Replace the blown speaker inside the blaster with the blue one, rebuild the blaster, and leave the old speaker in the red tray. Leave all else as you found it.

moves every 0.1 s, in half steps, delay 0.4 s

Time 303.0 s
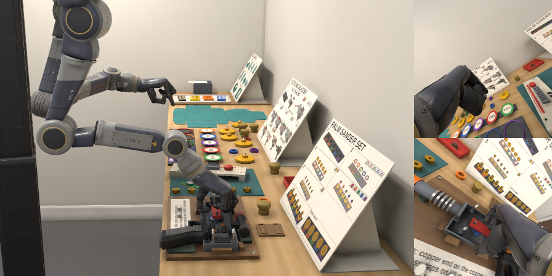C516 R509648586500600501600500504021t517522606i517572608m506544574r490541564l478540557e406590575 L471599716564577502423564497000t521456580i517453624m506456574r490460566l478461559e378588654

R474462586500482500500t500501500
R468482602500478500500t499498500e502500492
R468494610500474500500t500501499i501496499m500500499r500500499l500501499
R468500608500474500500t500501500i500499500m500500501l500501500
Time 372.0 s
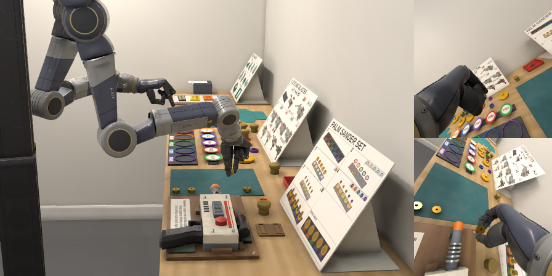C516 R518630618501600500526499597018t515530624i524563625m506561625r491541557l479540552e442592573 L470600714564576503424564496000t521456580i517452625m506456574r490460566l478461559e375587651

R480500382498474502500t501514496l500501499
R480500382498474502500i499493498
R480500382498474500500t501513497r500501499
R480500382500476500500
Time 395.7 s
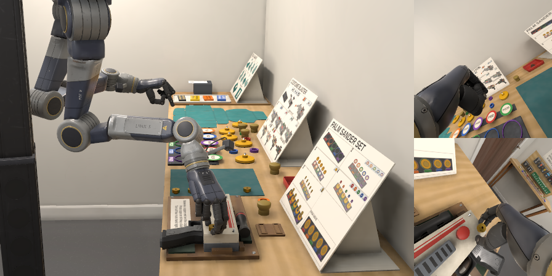C516 R506639546499600501565502424033t515523625i524571625m506571625r490540561l478540554e415590591 L470600714564576503424565496000t521456580i517452625m506456574r490460566l478461559e375587651

R498498500500418500500r500501501
R500498500500408500500l500500501
R500500500500396500500
R500498500502386500500
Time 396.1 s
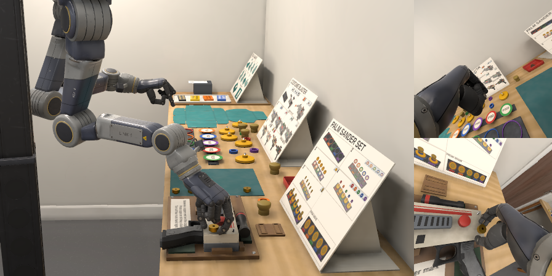C516 R506639545499600500597501475032t515523625i524570625m506570625r490540565l478540558e414590589 L470600714564576503424564496000t521456580i517452625m506456574r490460566l478461559e375587652

R500498500502382500500t500502500i500499500m500499500l501499501
R498498500502380500500t500507500i500495500m500495500e574494402
R498500500500380502500
R496500498500380502500t500503500i500495500m500495500
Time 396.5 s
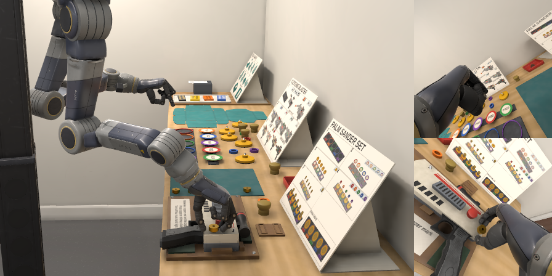C516 R506639545500600499592501539032t515523625i524570625m506570625r490541566l478540559e425593576 L470600714564576503424564496000t521456580i517452625m506456574r490460566l478461559e375587652

R496498500500382502500t499503499i500499500m500500499
R496498500500444502500t499508497i500498499m500499499r500500499l500500499
R496500500500538502500t500515495i499495498m500496498r500500497l500500497
R494500502500598502500t501520493i499492497m500492497l501500497
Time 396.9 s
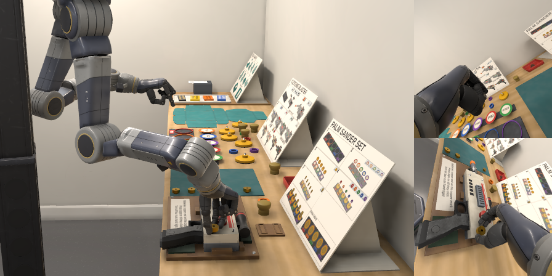C516 R506639545501600500516500599022t516527625i524565625m506564625r490541566l479539560e441590556 L470600714564576503424564497000t521456580i517452625m506456574r490460566l478461559e375587652

R492498504500618500500t502519494r500500497
R494498504500620500500i499493498r500500497l501501497
R496498504500620502500t505518495
R498498504500620502500r500500497
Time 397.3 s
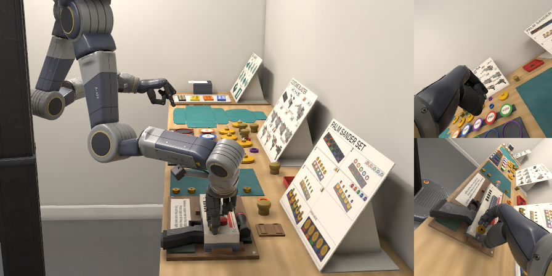C516 R506639544500600500515500599018t514530624i524563625m506563624r490541564l479539558e440591558 L471600713564577503424564497000t521456580i517452625m506456574r490460566l478461559e375587651

R496498504498618500500r500500497l500500498
R496498502498608498500i499492498l500500498e440484578
R496498502500594498500
R498498502500586500500t505516494i498491497m499492497r499501498l500501498
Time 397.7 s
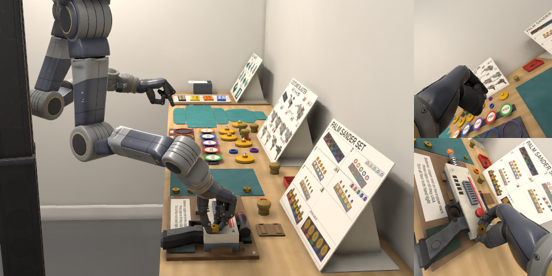C516 R506639544499600500591501540016t514532624i524563625m506563624r490540560l479540554e424593577 L470600714564576503424564496000t521456580i517452625m506456574r490460566l478461559e375587651

R500500504498582500500
R500500504498580500500e496494522
R500498502500580500500
R500498502500582500500t503515495r500502499l500501500
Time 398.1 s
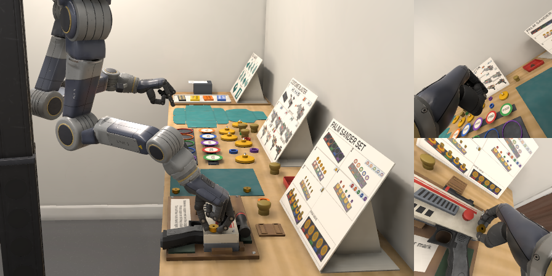C516 R505639544499600501597501476016t515533624i524564625m506564624r491540558l479540553e414590589 L470600714564576503424564496000t521456580i517452625m506456574r490460566l478461559e375587651

R500498502498586500500
R500498502498590498500t502512496i499492498m500494498r500501499
R500500502500592498500t501505499i499497499m500498499r500499500
R498500500500594500500t500499500i500501500m500501500l500499500
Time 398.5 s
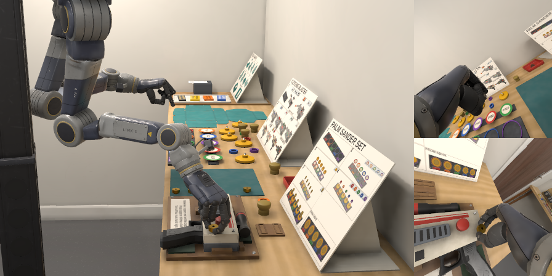C516 R506639545499600501566501425016t516533623i524564625m505563624r490541557l479541551e415590590 L470600714564576503424564496000t521456580i517452625m506456574r490460566l478461559e375587651

R498498498498560502500t500498500i500502500m500502500
R498498500498490502500t500497500i500503500m500503500
R496498502502434502500t501497500i500503500m500504500
R496496504500414500500i500502500
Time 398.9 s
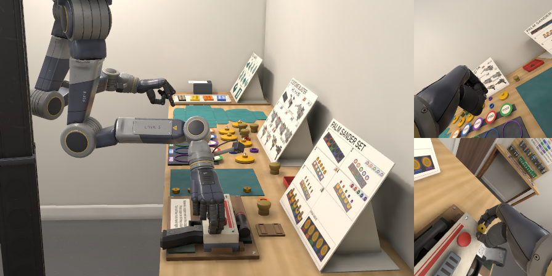C516 R506639545501600501505501400017t516532624i524565625m505564624r490542556l478542551e428593566 L470600714564576503424564496000t521456580i517452625m506456574r490460566l478461559e375587651

R498496502498412498500t500497500
R498498498496412498500t499497500r500499502l501500501
R498500496498414498500m500499500
R498500496498418498500l501500502
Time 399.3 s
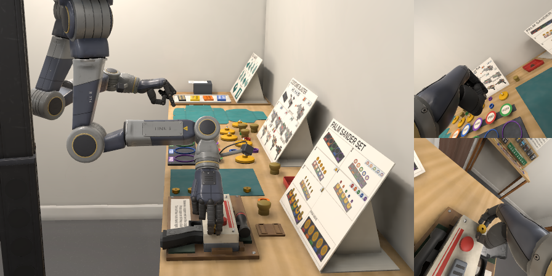C516 R506639545499600502520502402024t517529624i524568625m505567624r490541556l478541551e420592581 L470600714564577503424564497000t521456580i517452625m506456574r490460566l478461559e375587651

R498498496498420498500r500500501e488502484
R498498498498420500500l500499501
R500498500500418500500r500500501
R500498498500416498500t500499500i500501500m501501500r500500503l500499502
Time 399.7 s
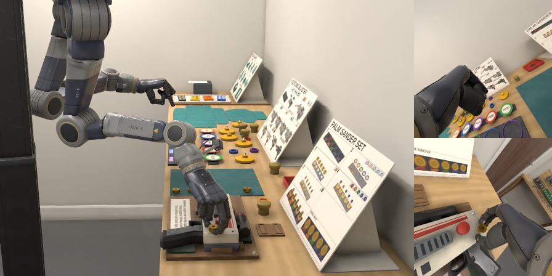C516 R506639545499600501580501440027t516526624i524569625m505568624r490540558l479541552e414589593 L470600714564576503424564496000t521456580i517452625m506456574r490460566l478461559e375587652

R500498500502404498500m501502501r500500504l500499504
R500498500502392500500t499498501r500500504
R500498500500384500500r500501503l501500504
R498500500500380500500t499503500i500497500m500497500r500500504l501500503
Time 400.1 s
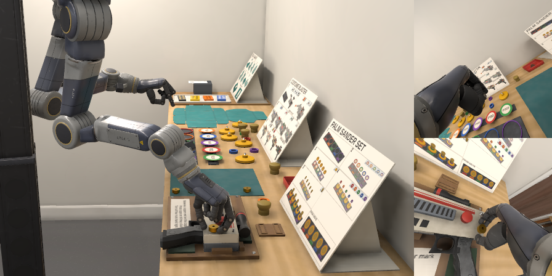C516 R506639545499600500599501489027t516526624i524569625m505568624r490540559l478540553e416591586 L470600714564576503424564496000t521456580i517452625m506456574r490460566l478461559e375587652

R498500500502380502500t500505500i500496500m500495500
R498498500502380502500t500505500e576480406
R496498500500380502500t500499500i500496500m500495500
R494500500500388502500i500496501
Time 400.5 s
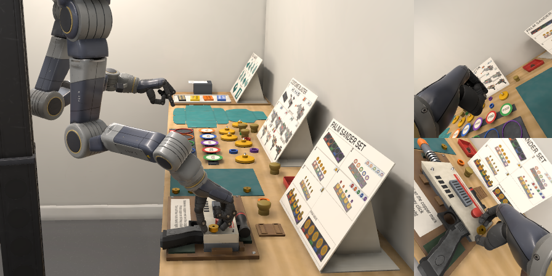C516 R506639545500600499576500565031t515524624i524569625m506569625r490541564l479539558e431593569 L470600714564576503424564496000t521456580i517452625m506456574r490460566l478461559e375587652

R496500500500430502500t500505499i500499500m500499500r500500499
Rt501514497i499496499m500496498r500500497l500500498
Rt502522494i499493497m500493497
R494498500500500500500t501521494m500492497r500500497l501500497
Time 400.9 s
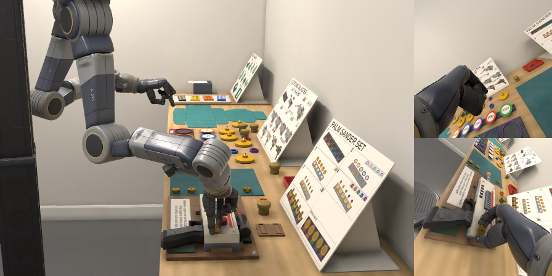C516 R506639545500600500487500599023t515526624i524564625m506563625r490540566l479539560e446588552 L470600714564576503424564497000t521456580i517452625m506456574r490460566l478461559e375587652

Rt501520494i499494498m500491497r500500497l501501497
Rr500500497
R498498504500532500500m499491496r500500497l500500498
R498496504500580500500r500500497l500500498
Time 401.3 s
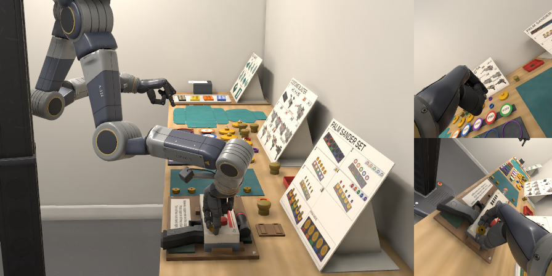C516 R506639544500600500477500597017t516530624i523561624m506562625r490540564l479539558e448587550 L470600714564576503424564497000t521456580i517452625m506456574r490460566l478461559e375587651

R496496504500610500500l500500498
R494498502500620500500r500501497l500501498
R496498502500622500500
R496498502500622500500
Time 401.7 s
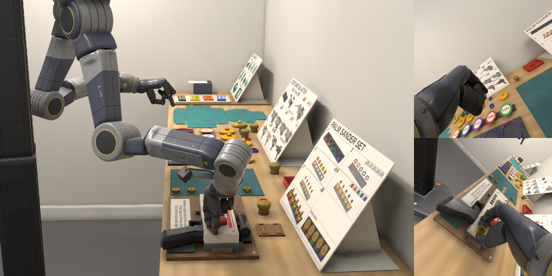C516 R506639544500600500493500600016t516530624i523561624m506562625r490540560l479540555e444589554 L470600714564577503424564497000t521456580i517452625m506456574r490460566l478461559e375587651

R496498502498620500500t503519494r499501499l500501499
R496498500498616500500
R496498500500608500500e440484572
R496498500500596498500m500490496r500501499l500501499
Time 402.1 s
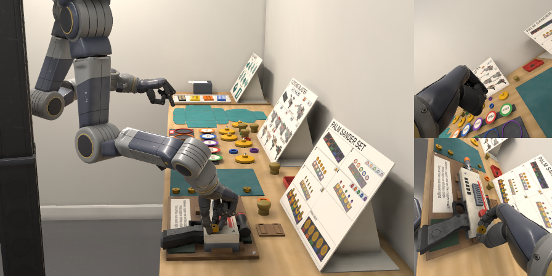C516 R506639545500600500580500560016t514531624i523561624m506562625r491541557l479540552e428593573 L470600714564576503424564496000t521456580i517452625m506456574r490460566l478461559e375587651

R498498500500588498500
R498498502498582500500
R498498502498580500500
R500498502500582498500e506500506
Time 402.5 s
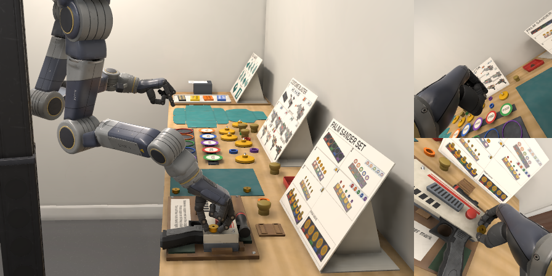C516 R506639545499600501599501484016t515531624i523561625m506563625r490542557l478542552e415591587 L470600714564576503424564496000t521456580i517452625m506456574r490460566l478461559e375587651

R500498502500584498500
R500498502500586500500
R500498502500588500500t502514495i499494498m500491496
R500498502500594500500t501505499i500498500m500496499
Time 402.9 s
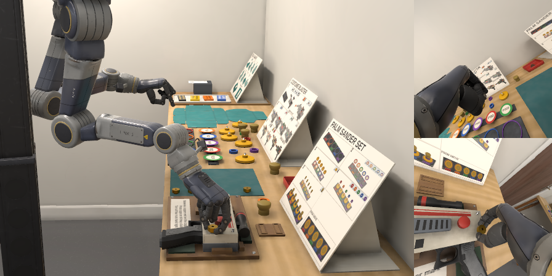C516 R506639545499600501572501431016t515531624i523562625m506563625r490542556l478542551e414590590 L470600714564576503424564496000t521456580i517452625m506456574r490460566l478461559e375587651

R498500502500598500500t500499500i500501500m500501500
R496498500498556500500t500497500i500502500m500501500
R498498502500480500500t500497500i500503500m500503500
R498498504502426500500t500496500i500504500m500504500
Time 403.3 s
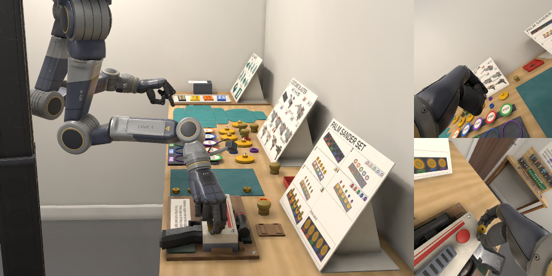C516 R506639545500600501523501403016t515532624i523562625m506564625r490542556l478542551e423593573 L470600714564576503424564496000t521456580i517452625m506456574r490460566l478461559e375587651

R496496504500410500500t500493500i500504500m500505500r500498503l500500502
R496496500498410498500t500493500i500503500r500498506l501498505
R498498498498412498500t500497500i500502500m500501500r500498506l501497505
R498500496498416498500r500500503l501498505
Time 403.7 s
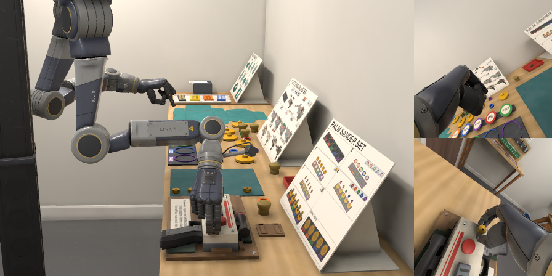C516 R506639545500600502516502401022t515529624i524566625m506567625r490542556l478542551e423593575 L470600714564577503424564497000t521456580i517452625m506456574r490460566l478461559e375587651

R498500494498420498500r500500502l500500503
R498498496498420498500r500500502l500500502
R498498498500420498500l500500502
R500498502500418498500r500500502
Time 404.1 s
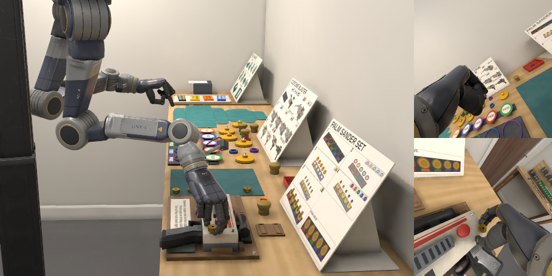C516 R506639546499600501568502427032t515523624i524569625m506570625r490540562l479540556e414590591 L470600714564576503424565496000t521456580i517452625m506456574r490460566l478461559e375587652

R500498500500412498500r500500502
R500498500500400500500r500500502
R500498498500388500500
R500498498502382500500l500499500
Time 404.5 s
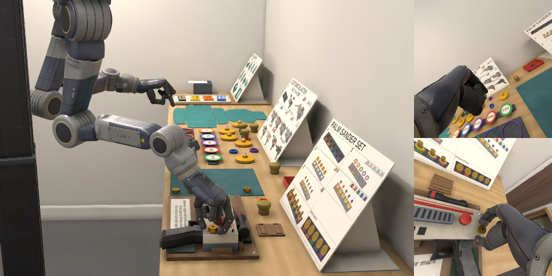C516 R505639545499600500597501478031t515524624i524569625m506570625r490540564l478540559e415591587 L470600714564576503424564496000t521456580i517452625m506456574r490460566l478461559e375587651

R500498500502382500500t500504500i500496500m500495500
R498500500500380500500e572486402
R496500500500380502500t500504500m500495500
R494498498500382502500t500499500i500496500m500496500
